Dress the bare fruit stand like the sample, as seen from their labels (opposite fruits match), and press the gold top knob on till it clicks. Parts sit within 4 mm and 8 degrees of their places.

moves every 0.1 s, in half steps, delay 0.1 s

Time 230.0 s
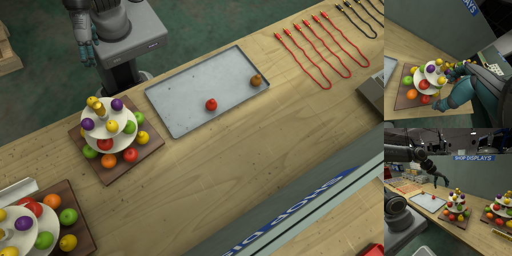C567 R437643363502600499501499400061t513502605i518576605m503576605e406600463

hold
R501500498
hold
hold
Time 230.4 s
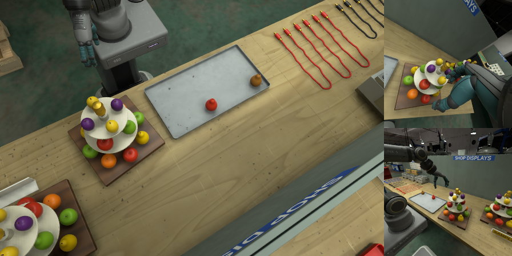C567 R437643363502600499502499400061t513502605i518576605m503576605e406600463

hold
hold
hold
hold
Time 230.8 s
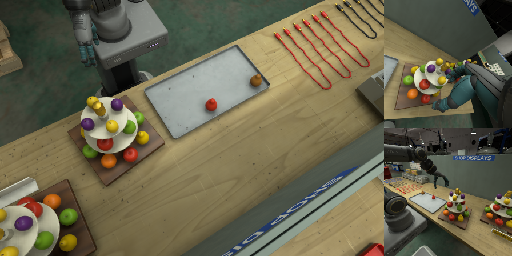C567 R437643363502600500502500400061t513502605i518576605m503576605e406600463

done
